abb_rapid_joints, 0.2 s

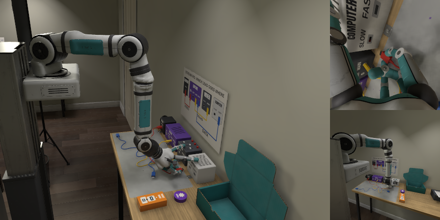R joints 28 79 101 -32 -46 -144, 591 -178 16, 72 4 -69, -59 55 -58, 91, tips 0 -124 124, 15 -7 147, -12 -17 93, -11 12 147, -113 -36 128. Torso joints 947. Base. Camera 178 -1149 745, 30 88 -37, 95 -30 5
MoveAbsJ [28.2,78.8,100.7,-31.6,-45.7,-143.8], vmax, fine, tool0;
g_MoveTo 91.3;
Set_thumb [0.0,-123.9,123.6];
Set_index [14.6,-6.8,147.2];
Set_middle [-12.0,-16.7,93.4];
Set_ring [-11.2,12.1,147.0];
Set_little [-113.3,-36.2,128.1];
Set_torso [947.3];
Set_base [0.0,0.0,0.0];

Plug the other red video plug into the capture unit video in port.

MoveAbsJ [28.2,78.9,100.6,-31.6,-45.7,-143.8], vmax, fine, tool0;
g_MoveTo 76.6;
Set_thumb [0.0,-125.2,123.3];
Set_index [5.5,0.2,140.2];
Set_ring [-1.5,4.4,140.3];
Set_little [-112.1,-36.3,129.3];
Set_base [0.1,0.0,0.0];
